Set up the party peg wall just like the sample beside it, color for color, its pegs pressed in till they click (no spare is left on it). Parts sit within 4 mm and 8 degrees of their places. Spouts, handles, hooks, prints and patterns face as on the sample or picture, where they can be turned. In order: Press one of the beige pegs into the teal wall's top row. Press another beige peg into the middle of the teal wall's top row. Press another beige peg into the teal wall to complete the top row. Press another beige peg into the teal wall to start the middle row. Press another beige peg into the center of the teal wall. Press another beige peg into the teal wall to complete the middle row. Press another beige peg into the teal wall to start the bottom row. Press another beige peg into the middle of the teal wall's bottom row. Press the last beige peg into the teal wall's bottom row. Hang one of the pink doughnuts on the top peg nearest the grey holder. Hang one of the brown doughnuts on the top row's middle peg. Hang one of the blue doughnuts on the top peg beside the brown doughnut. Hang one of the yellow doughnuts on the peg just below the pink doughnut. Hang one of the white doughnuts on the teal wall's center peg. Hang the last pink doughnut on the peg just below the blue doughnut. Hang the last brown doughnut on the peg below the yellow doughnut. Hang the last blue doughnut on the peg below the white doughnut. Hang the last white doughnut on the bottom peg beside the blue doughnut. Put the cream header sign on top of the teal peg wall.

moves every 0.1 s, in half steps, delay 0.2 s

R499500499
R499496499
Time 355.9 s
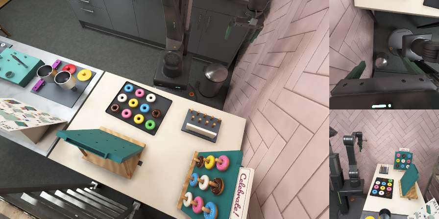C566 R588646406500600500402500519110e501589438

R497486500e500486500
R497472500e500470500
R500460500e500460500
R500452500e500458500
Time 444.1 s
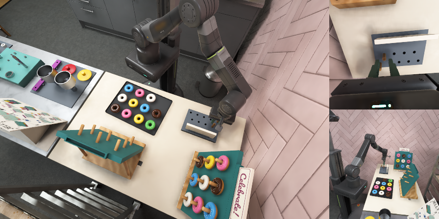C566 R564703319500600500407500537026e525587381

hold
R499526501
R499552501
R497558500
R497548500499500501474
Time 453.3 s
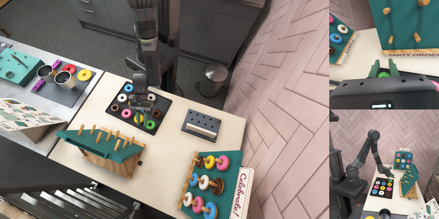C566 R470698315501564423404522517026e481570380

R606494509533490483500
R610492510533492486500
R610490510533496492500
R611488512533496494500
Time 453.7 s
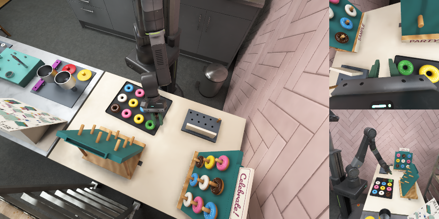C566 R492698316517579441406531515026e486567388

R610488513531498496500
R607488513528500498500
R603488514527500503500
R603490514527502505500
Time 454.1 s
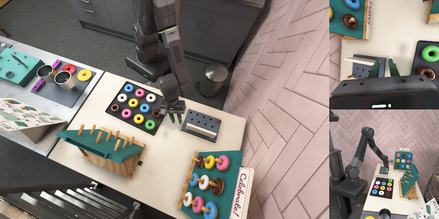C566 R516696318522590463407531520026e494566392

R600494514524504508500
R600496514521504511500
R600498517519506512500
R600504517519506512500
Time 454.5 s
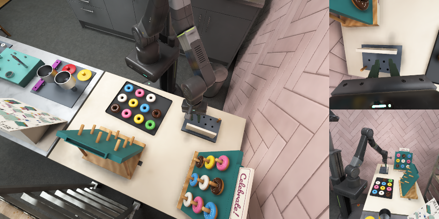C566 R539694321517597481406522528026e505570391

R598510518518506514500
R588520519514506512500
R572530516509506510500
R545532510507504507500
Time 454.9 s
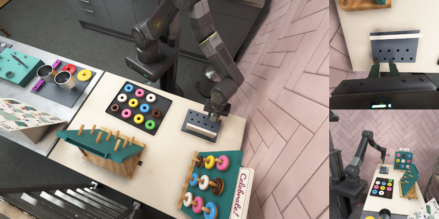C566 R561695324506600495406507534026e520578389

R518528505
R501518501501500499500
hold
hold
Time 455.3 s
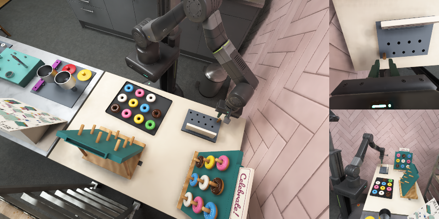C566 R573702326499600500407499537026e529587386

R499500501
hold
hold
hold
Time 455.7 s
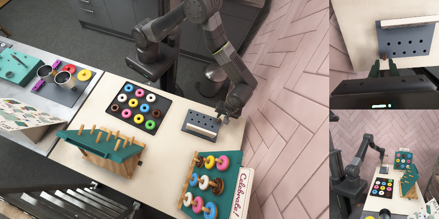C566 R573703326500600500407500537026e529587386

hold
R497498500
R496498498
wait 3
R497524500
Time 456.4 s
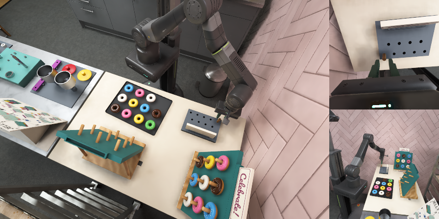C566 R572703326500600500407500537026e529587386

R496550501
R497558500
R497548500499500499474
R497530500
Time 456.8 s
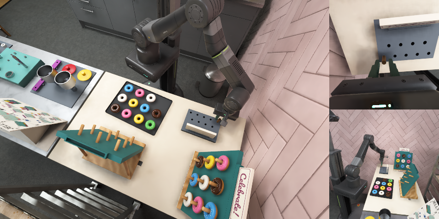C566 R572710326500600500407500537026e531590384

R499512501
R499504501
hold
hold
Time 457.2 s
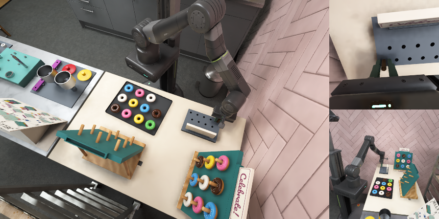C566 R572716326501600500407501537012e533594382

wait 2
R497466500
R494432500
R472416499496498498500
R446422495493496495500
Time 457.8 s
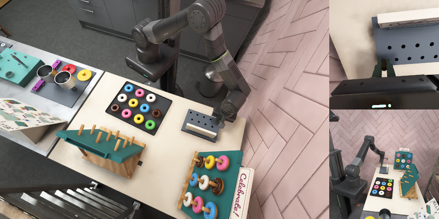C566 R572714326500600500407500537012e532592383

R422438492489496491500
R406456492486496491500
R397468491485494489500
R396476490483494491500
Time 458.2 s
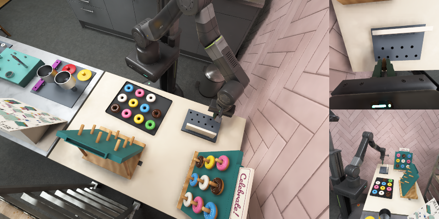C566 R561697325505600494406506535012e521579388

R394482491482496492500
R396486493482496492500
R394490494480496493500
R393496493479498495500
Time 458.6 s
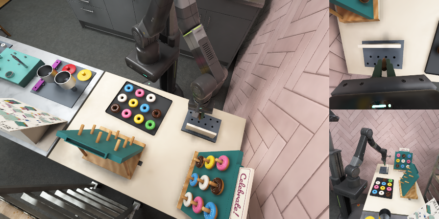C566 R539692323512598482406517530012e505569393

R393500495479498495500
R393504495478498496500
R391508497476500500500
R391508497474502505500
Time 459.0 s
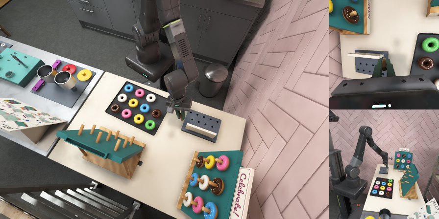C566 R515691322518593468406526524012e492564397

R390508498473504506500
R390508498471504507500
R387508501471504510500
R381508501471508513500
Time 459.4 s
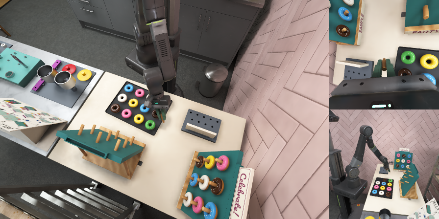C566 R491693321516585450406529519012e484562396

R382506502471510516500
R387506504470512517500
R392504504469514520500
R397500503471516521500
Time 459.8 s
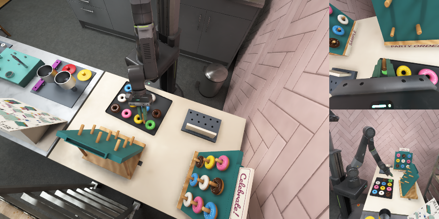C566 R467694321507573432405524517012e476564390

R402498503474518522500
R405500503475518523500
R407500499476518524500
R411500492478518523500
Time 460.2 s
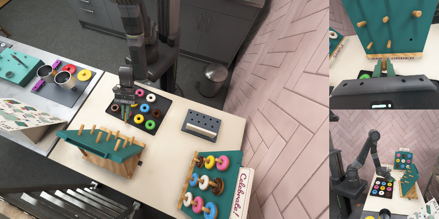C566 R444694322488557418404514524012e467570379

R421504482479516519500
R435508476484512515500
R459510476490508509500
R482506481
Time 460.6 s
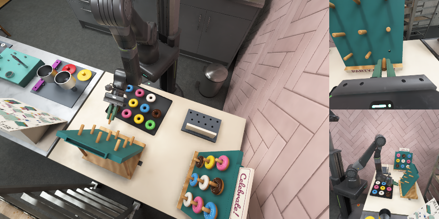C566 R424695320469539413406502534012e458580367

R496502490
R500500497
hold
hold
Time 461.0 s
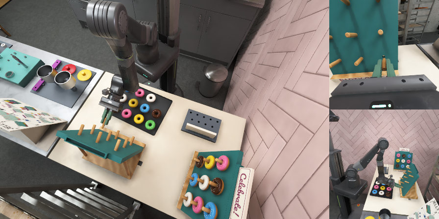C566 R418696316465534413407500538012e454585363

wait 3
R503498503
hold
R501498504
hold
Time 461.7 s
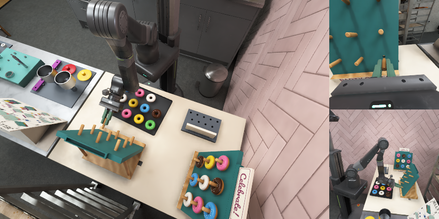C566 R419697316465534413407500537012e455585363

hold
R495504488
R491508476
R491510476
R494506484
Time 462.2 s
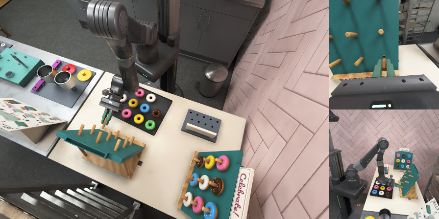C566 R418697315465534413407500537012e454586362

R495504488
R496502493
hold
hold
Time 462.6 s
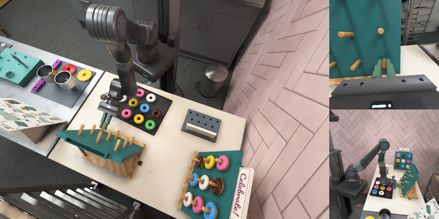C566 R416699310465534413407500537012e453588361

R498502491
R494504484
R491508478
R491508478
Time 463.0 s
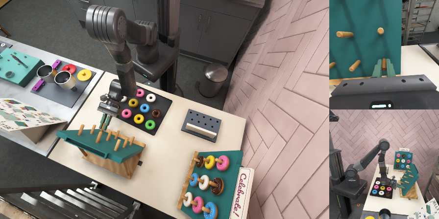C566 R416699309465534413407500537012e453588360

R491508478
R493504487
R497500497
R501498504
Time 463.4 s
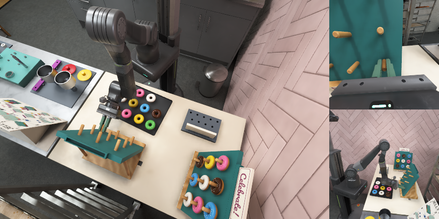C566 R415700308465534413407500537012e452589359

R501496507500500500500
hold
hold
R501496504500500500514
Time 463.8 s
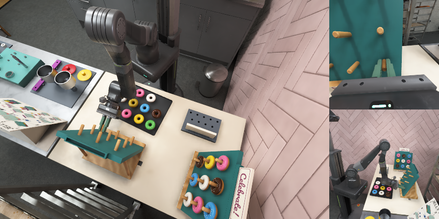C566 R415700308465534413407500537012e453588360

hold
hold
R501498504
R506492519
R518482546
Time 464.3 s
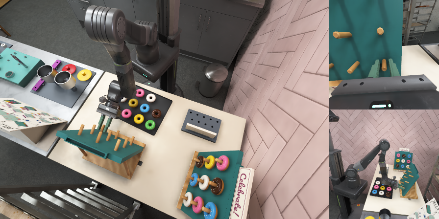C566 R416700308465534413407500537026e453588360

R527478565506498497540
R530486568517496489540
R526496558526496484522
R521506541530494483500
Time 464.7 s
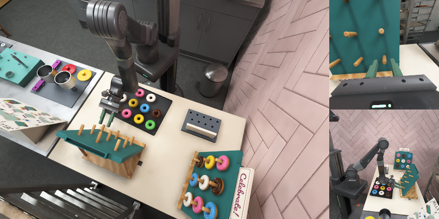C566 R419697316466536413407500537046e455584364

R520512528533494483500
R520512522533494483500
R520512519533496483500
R520510519535498485500
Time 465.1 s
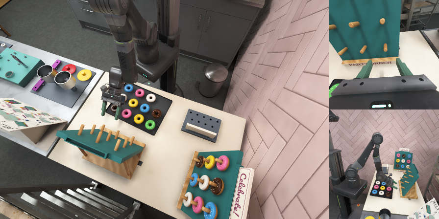C566 R424698326475558423406504533068e457573377

R520508519535498485500
R522508521536498486500
R522510521535498487500
R522508521535500487500
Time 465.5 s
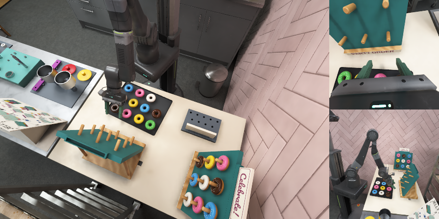C566 R429700330485579440406508533068e459567387

R520506522536500489500
R520506522537500490500
R519508523539500492500
R517512522537502493500
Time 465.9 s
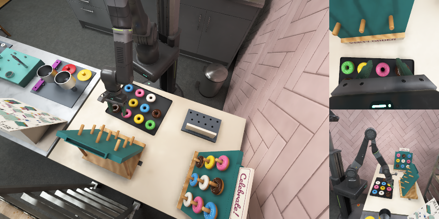C566 R434702334494593463406507534068e461565390

R516520521533502494500
R515530519529500496500
R509534513521500497500
R504530507
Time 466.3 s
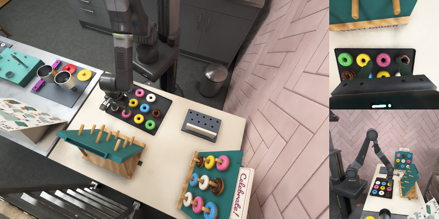C566 R437705339499599490407503537068e461567385

R501520504503500500500
R500508503
hold
hold
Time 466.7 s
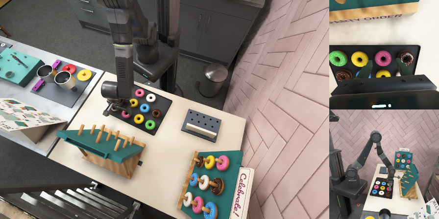C566 R439712340500600500407500537068e461571378

R504514504
R510532507
R508542506
R501542504499502499496
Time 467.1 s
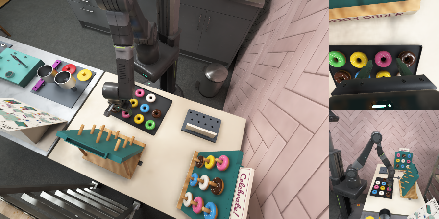C566 R439714340500600500407500537068e461572377

R499528501
R499510501
hold
R500500503500500500496
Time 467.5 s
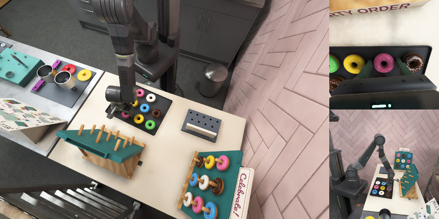C566 R440722341501600500407501538068e460577370

hold
R501498501500500500496
hold
R500498503499498501496
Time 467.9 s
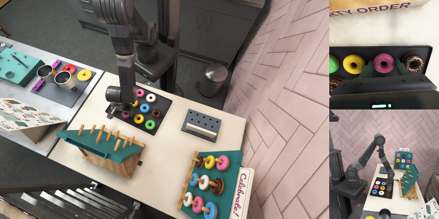C566 R440722341501600500407501538056e460578370

hold
R500498503500500500500
hold
R499500501500500500496
R500494500
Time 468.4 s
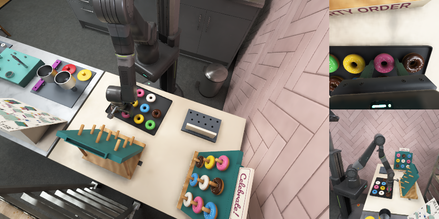C566 R440722341500600500407500537055e460578370

R500466500
R501436499496500498500
R508424488482500495500
R513430472469498493500
R513440464465496494500
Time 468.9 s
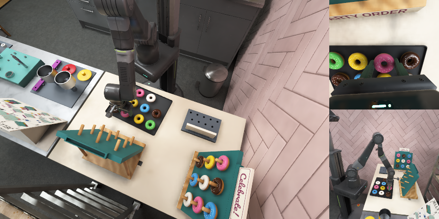C566 R440715340501600498407501537055e461573376

R513450464463496496500
R514456462463498498500
R514456462463500501500
R514456462464500506500
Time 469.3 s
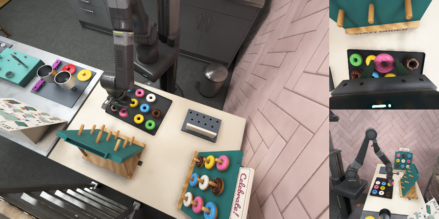C566 R443701333505596473407514533055e462565390

R512458462464500511500
R512458462464500514500
R511458465465500515500
R510456464465500515500
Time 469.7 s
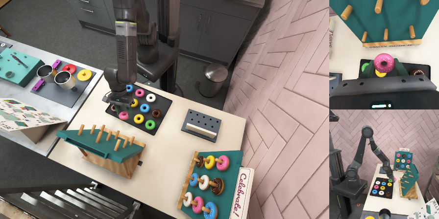C566 R446692324501585448406518528055e465561397

R510454464467502517500
R510450464467502517500
R512446462468504516500
R519436458470506517500
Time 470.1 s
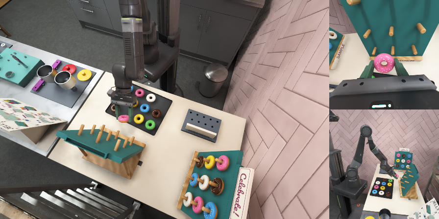C566 R448683315491568428404513525055e469560399

R522428453471510519500
R522426450475512517500
R522430447480514513500
R517440444485512511500
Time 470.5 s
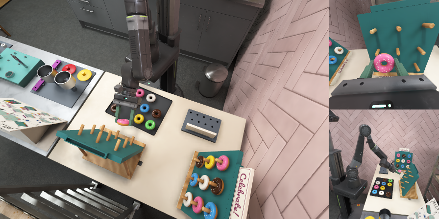C566 R451669306478548415404505527055e472559401

R508456444490510509500
R498478456494506505500
R493496474
R493500490
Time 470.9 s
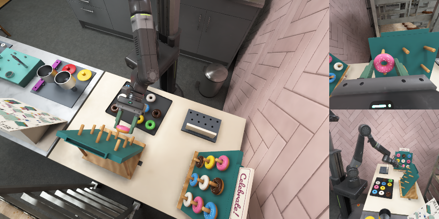C566 R455656293466535413407500536055e475560400

hold
hold
hold
R492504488500502500500
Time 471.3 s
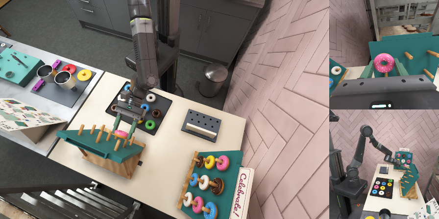C566 R454656289465534413407500537055e475561398

R487510474
R483518461
R481520455
R483516464
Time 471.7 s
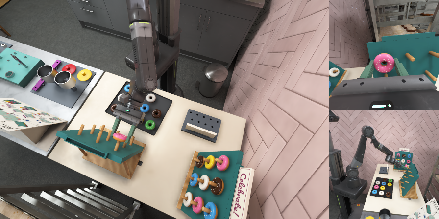C566 R452658285464534413407500538055e474562395

R488510475500500500514
R493502490
R499500499
R500498503
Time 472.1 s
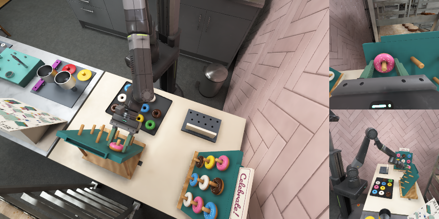C566 R449661277464534413407500538055e474566387

hold
hold
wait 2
R511486533
R521478565
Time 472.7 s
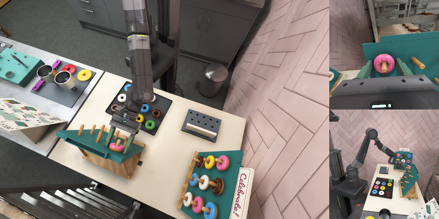C566 R449661277464534413407500538069e473566386

R512490587502496496500
R495514592509490492500
R475540585516488488500
R460558578523488484500
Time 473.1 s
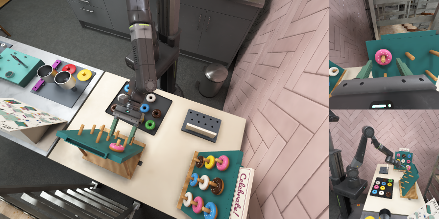C566 R452659289466535413407500536069e474562395

R456562567528490483500
R459556562529492481500
R464552558531496480500
R466548555533498480500
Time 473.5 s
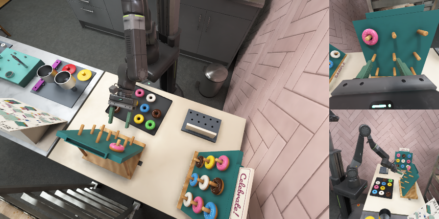C566 R445670306479552417404506528069e470559402

R468544554533496480500
R468544554532496482500
R465544557533498483500
R465546557535498485500
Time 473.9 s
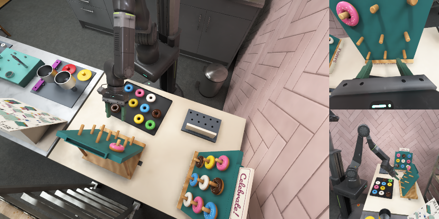C566 R438681318491573432405514528069e464559404

R465544557536500489500
R466542555537500493500
R468540554537500496500
R467540552537502499500
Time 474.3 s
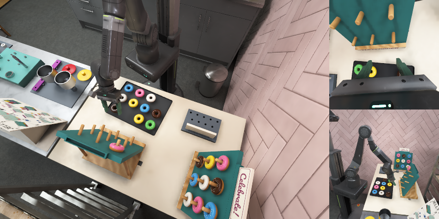C566 R430691330502588453407518531069e458560400

R470542550538502503500
R472544547537502504500
R478548542531502504500
R482550533524502505500
